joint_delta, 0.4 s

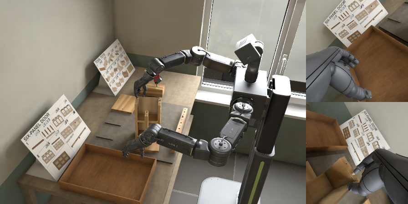R joints 103 4 -96 59 89 -57 24, 639 91 1119, 2 1 -100, 82 57 2, 13, tips 13 21 104, 13 57 106, 5 37 62, -9 34 55, -18 34 49. L joints 91 81 -87 90 84 -57 11, 538 482 1050, -1 -1 -100, -100 0 1, 61, tips 12 -2 105, 18 -76 105, 3 -76 105, -11 -77 102, -23 -78 91. Torso joints 747. Base. Camera 168 1482 2134, 22 -78 -58, -96 -28 2

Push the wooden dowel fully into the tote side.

R506494509485514480486501t500499500i500501500m500500499r500500500l500500500 L500501500501500500500501t500501500m500500500r500500500l500499500 B500500500
